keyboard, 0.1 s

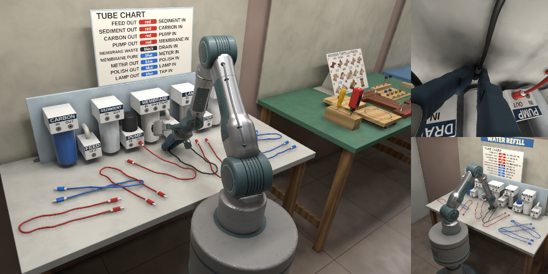R -149 778 1280, -55 78 30, -75 -30 -59, 12. Base. Camera 796, 3 49 87, 100 -6 0

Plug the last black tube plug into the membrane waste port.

> a4 r11 s4 x3
